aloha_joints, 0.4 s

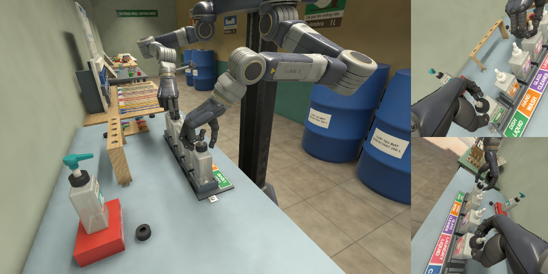R joints 32 77 -100 106 60 -49 24, 422 16 952, 0 0 -100, 53 85 0, 28, tips 15 25 124, 24 68 125, 7 68 125, -10 43 56, -22 41 51. L joints 74 64 -86 96 78 -62 -22, 488 279 953, -1 0 -100, -78 62 1, 40, tips 15 -20 124, 23 -74 126, 6 -74 125, -10 -40 66, -21 -39 60. Torso joints 630. Base. Camera 759 663 1222, -53 -71 -46, -79 62 -5
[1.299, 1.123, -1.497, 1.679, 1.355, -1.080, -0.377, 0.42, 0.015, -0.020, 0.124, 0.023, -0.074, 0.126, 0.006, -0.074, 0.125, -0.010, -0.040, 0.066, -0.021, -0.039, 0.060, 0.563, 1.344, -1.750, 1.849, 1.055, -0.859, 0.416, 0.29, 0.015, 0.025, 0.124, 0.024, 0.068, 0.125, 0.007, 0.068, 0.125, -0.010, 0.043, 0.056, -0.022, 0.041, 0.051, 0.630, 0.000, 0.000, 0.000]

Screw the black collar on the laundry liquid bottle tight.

[1.272, 1.004, -1.523, 1.895, 0.688, -1.241, 0.594, 0.42, 0.016, -0.020, 0.124, 0.023, -0.074, 0.126, 0.006, -0.074, 0.125, -0.010, -0.041, 0.066, -0.021, -0.039, 0.060, 0.367, 1.194, -1.675, 1.918, 0.559, -1.428, 1.323, 0.12, 0.018, 0.041, 0.120, 0.023, 0.060, 0.123, 0.006, 0.061, 0.123, -0.010, 0.043, 0.056, -0.021, 0.041, 0.051, 0.630, 0.000, 0.000, 0.000]
